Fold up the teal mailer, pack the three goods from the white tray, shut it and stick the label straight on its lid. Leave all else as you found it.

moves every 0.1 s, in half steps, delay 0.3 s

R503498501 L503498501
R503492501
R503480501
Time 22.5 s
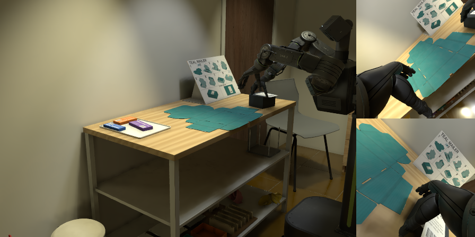C516 R616613767500600500427500568081t513490603i518589604m503590605r489590602l476588586e689540796 L585586678500600500573500432081t513510603i518411604m503411605r489410602l476412586e643554600

R502462499
R502444499
R504440498
R504446500
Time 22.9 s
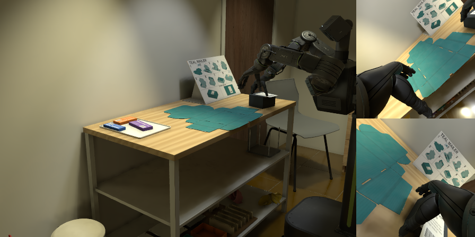C516 R616611767500600500427500568081t513490603i518589604m503590605r489590602l476588586e689540796 L585586678500600500573500432081t513510603i518411604m503411605r489410602l476412586e643554600

R503462501
R503480501
hold
hold
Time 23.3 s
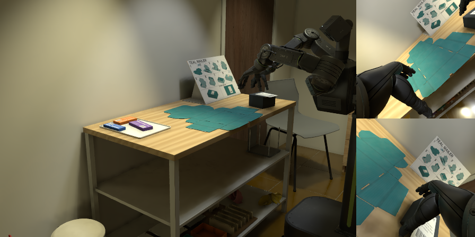C516 R616602767500600500427500568081t513490603i518589604m503590605r489590602l476588586e692536795 L585586678500600500573500432081t513510603i518411604m503411605r489410602l476412586e643554600

hold
hold
hold
R504498500
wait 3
R503498501
R503492501e501492497 L503492501e500494500
R503482501e501480497 L504482500e500482500
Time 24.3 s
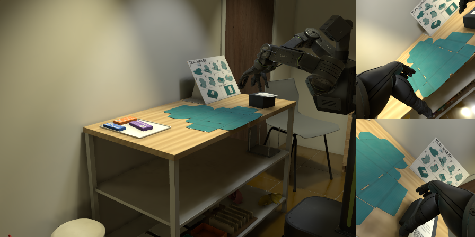C516 R616600767500600500427500568081t513490603i518589604m503590605r489590602l476588586e693536795 L585586678500600500573500432081t513510603i518411604m503411605r489410602l476412586e643554600

R503468501e499466498 L504466498e500468500
R503454501e498456501 L504454498e500456500
R503442501e500448500 L502442499e498448501
R503434501e502444499 L503434501e496446502
R503438501e502444499 L503436501e496446502
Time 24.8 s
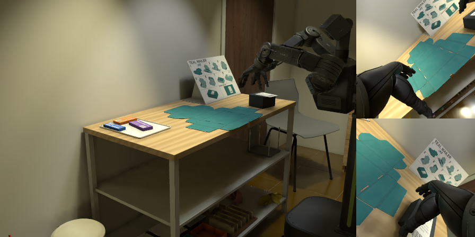C516 R616598767500600500427500568081t513490603i518589604m503590605r489590602l476588586e693533795 L585584678500600500573500432081t513510603i518411604m503411605r489410602l476412586e643552600

R504442500e500446500 L503442501e498448501
R504446498e498448501 L503446501e498448501
R502446499e498448501 L503446501e498448501
R503446501e497448499 L503446501e500448500
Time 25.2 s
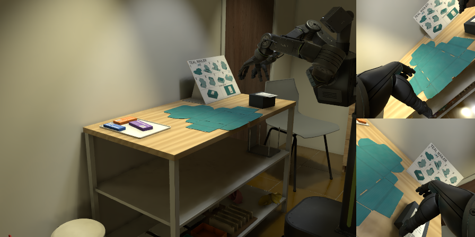C516 R616587767500600500427500568081t513490603i518589604m503590605r489590602l476588586e694524795 L585573678500600500573500432081t513510603i518411604m503411605r489410602l476412586e643543600

R503444501e500448500 L503444501e500448500
R504448500e500448500 L504448500e500450500
R504448500e499448498 L504448500e500448500
R503448501e497448499 L504448500e500448500
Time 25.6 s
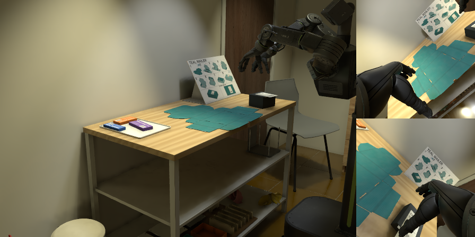C516 R616578767500600500427500568081t513490603i518589604m503590605r489590602l476588586e694515795 L585564678500600500573500432081t513510603i518411604m503411605r489410602l476412586e643534600

R503448501e497448499 L502446499e500446500
R502446499e497448499 L502446499e498448501
R502448499e497448499 L503446501e498448501
R503446501e497448499 L503446501e498448501
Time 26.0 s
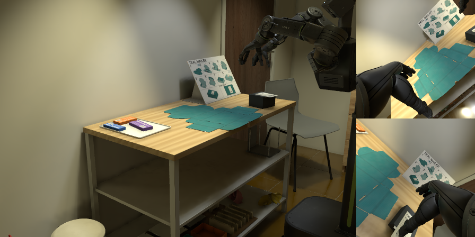C516 R616569767500600500427500568081t513490603i518589604m503590605r489590602l476588586e694505795 L585555678500600500573500432081t513510603i518411604m503411605r489410602l476412586e643525600

R503446501e500448500 L504446500e500448500
R504450500e498450501 L504450500e500448500
R504458500e496452500 L504458500e502450499
R504472500e496466500 L503472501e500462500
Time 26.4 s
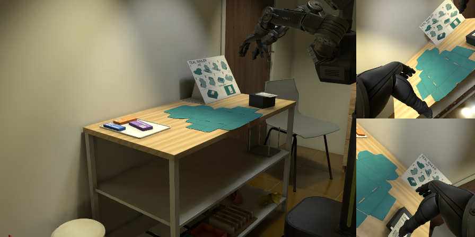C516 R616560767500600500427500568081t513490603i518589604m503590605r489590602l476588586e693496795 L585546678500600500573500432081t513510603i518411604m503411605r489410602l476412586e643516600

hold
L503494501
hold
hold
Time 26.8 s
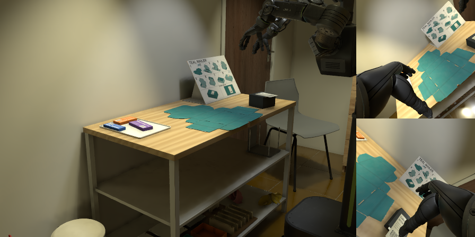C516 R616553767500600500427500568081t513490603i518589604m503590605r489590602l476588586e693488795 L585539678500600500573500432081t513510603i518411604m503411605r489410602l476412586e643507600

hold
B500503500
B501510501
B501520502
B502530502
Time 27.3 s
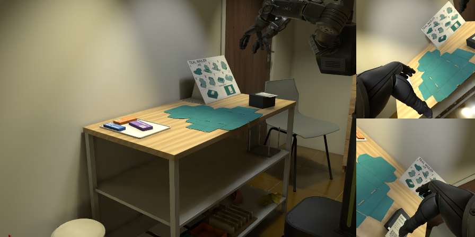C516 R616553767500600500427500568081t513490603i518589604m503590605r489590602l476588586e693488795 L585538678500600500573500432081t513510603i518411604m503411605r489410602l476412586e643507600

B502539503
B503546504
B503552504
B503557504
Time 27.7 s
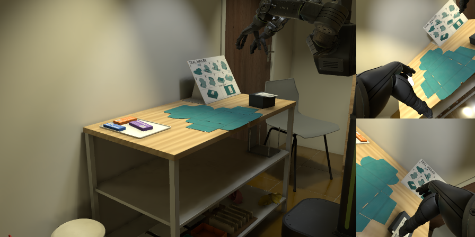C516 R610553761500600500426500568081t513490603i518589604m503590605r489590602l476588586e688488790 L579538672500600500574500432081t513510603i518411604m503411605r489410602l476412586e638507595

B503560505
B503562505
B503562505
B503560505
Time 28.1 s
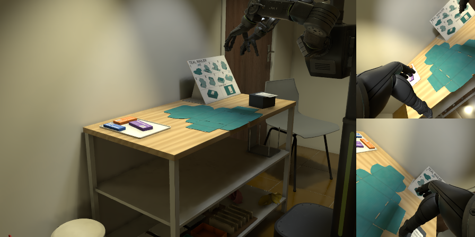C516 R593553744500600500425500567081t513490603i518589604m503590605r489590602l476588586e671488775 L563538654500600500575500433081t513510603i518411604m503411605r489410602l476412586e625507579

B503557505
B503552504
B503546503
B502538503
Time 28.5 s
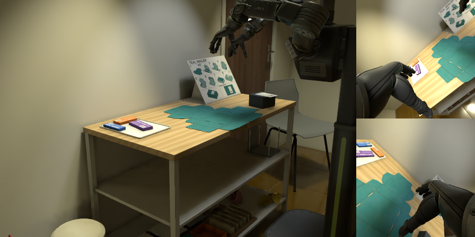C516 R574553724500600500424500565081t513490603i518589604m503590605r489590602l476588586e652488756 L546539633500600500576500434081t513510603i518411604m503411605r489410602l476412586e608507560

B502530502
B501521502
B501511501
hold
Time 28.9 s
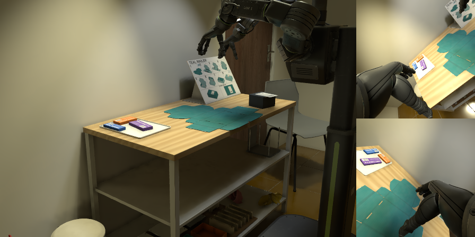C516 R560553710500600500424500565081t513490603i518589604m503590605r489590602l476588586e638488743 L533539619500600500576500435081t513510603i518411604m503411605r489410602l476412586e596507546

hold
hold
hold
hold
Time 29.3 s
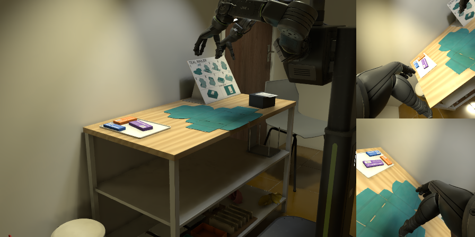C516 R558553707500600500424500565081t513490603i518589604m503590605r489590602l476588586e634488739 L531538616500600500576500435081t513510603i518411604m503411605r489410602l476412586e592507541

hold
R505502493491502500500
R507512476474504498500
R507520446448510496500
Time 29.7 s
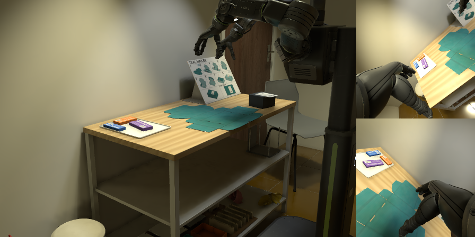C516 R558553707500600500424500565081t513490603i518589604m503590605r489590602l476588586e633488738 L531538616500600500576500435081t513510603i518411604m503411605r489410602l476412586e592507542

R505522413417518495500e491550534
R502512383386530491500e493568545
R500484366358542486500e496588555
R490442369333558477500e500612564
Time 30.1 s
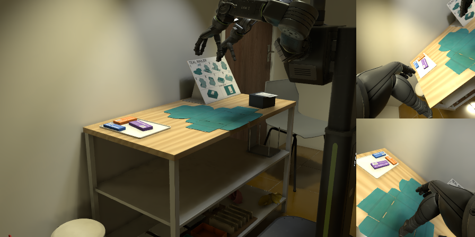C516 R558555701501598482426513566081t513490603i518589604m503590605r489590602l476588586e633490740 L531538617500600500576500435081t513510603i518411604m503411605r489410602l476412586e592507542

R473396401310572464500e508632566
R451356460293586451500e522648565
R426338547279596436500e538662561
R407352648268602421500e554670553
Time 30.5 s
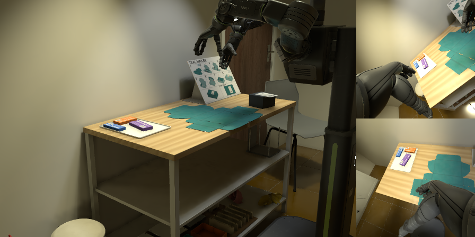C516 R557550677494553415446569548081t513490603i518589604m503590605r489590602l476588586e632503748 L531538616500600500576500435081t513510603i518411604m503411605r489410602l476412586e592507541

R397404747263602410500e568672541
R404488825262602406500
R427586869265600407500
R470680872273600409500
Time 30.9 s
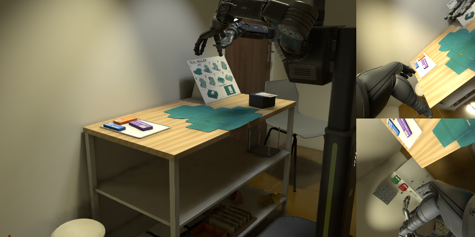C516 R542521686442451435481586452081t513490603i518589604m503590605r489590602l476588586e637528759 L531538617500600500576500435081t513510603i518411604m503411605r489410602l476412586e592507541

R516752840283596415500e572624486
R562796782298592421500e565610478
R598810713316586429500e558596473
R622796645336578437500e554580473
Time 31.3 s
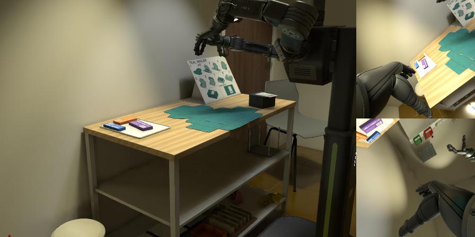C516 R529536750412484544457489410081t513490603i518589604m503590605r489590602l476588586e649553762 L531538617500600500576500435081t513510603i518411604m503411605r489410602l476412586e592507541

R630760589358570448500e547566474
R625712546380560456500e542552477
R606662520408548465500e532538480
R580610504435534476500e521524489
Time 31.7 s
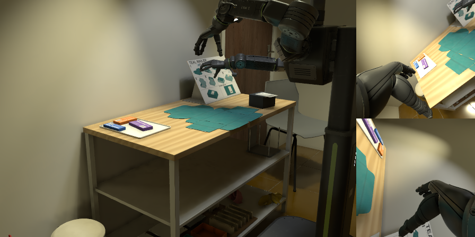C516 R546590786450573547414453482081t513490603i518589604m503590605r489590602l476588586e660569758 L531538617500600500576500435081t513510603i518411604m503411605r489410602l476412586e592507541

R547562499462520484500e511514492
R522528499
hold
hold
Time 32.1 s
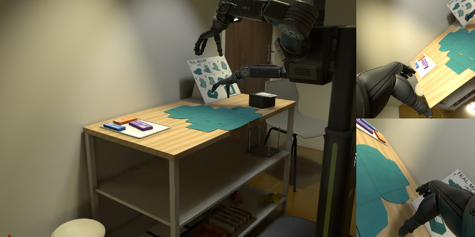C516 R563618788475596511408472527081t513490603i518589604m503590605r489590602l476588586e667577755 L531538617500600500576500435081t513510603i518411604m503411605r489410602l476412586e592507541

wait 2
L498500501
L487506505504498500500e482510501
L465514512511494499500e464522501
R502498499 L440528519520490498500e445540503
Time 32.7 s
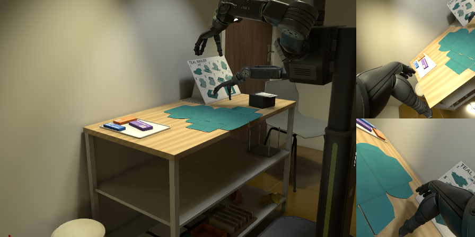C516 R565620788477597507408476530081t513490603i518589604m503590605r489590602l476588586e667578755 L531538617500600500576500435081t513510603i518411604m503411605r489410602l476412586e592507541

L414544531524486498500e422556508
L396566547528484496500e403566518
L384588567527484495500e383576536
L380612593524484494500e370584554
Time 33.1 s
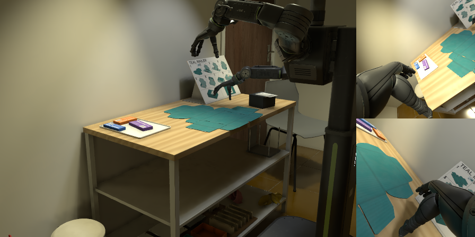C516 R565620788477597507408476530081t513490603i518589604m503590605r489590602l476588586e667578755 L526540619501600505578503437081t513510603i518411604m503411605r489410602l476412586e587510542

L384636618520486496500e364590576
L399654646515490499500e366592600
L422668667510498501500e371590622
L453672685504506507500e383578641
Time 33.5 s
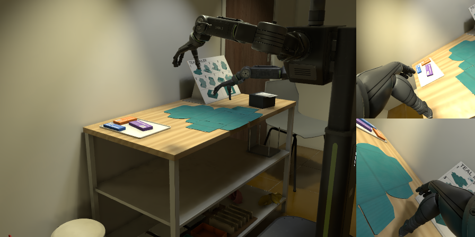C516 R565619788477597508408476530081t513490603i518589604m503590605r489590602l476588586e667578755 L507554629504598521584508446081t513510603i518411604m503410605r489410602l476412586e569522547

L483666696499514514500e400568655
L510652699495522521500e415554667
L532634692493530524500e435544670
L549616678492536527500e454534666
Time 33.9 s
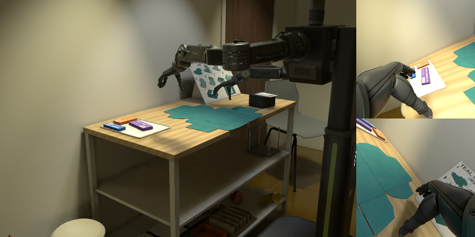C516 R565620788477597508408476530081t513490603i518589604m503590605r489590602l476588586e667577754 L491582656506596528585510448081t513510603i518411604m503410605r489410602l476412586e547537566

L558596657492538527500e470524655
L559576634492538527500e484518638
L555556609493536524500e494510615
L547538582494530519500e499504590
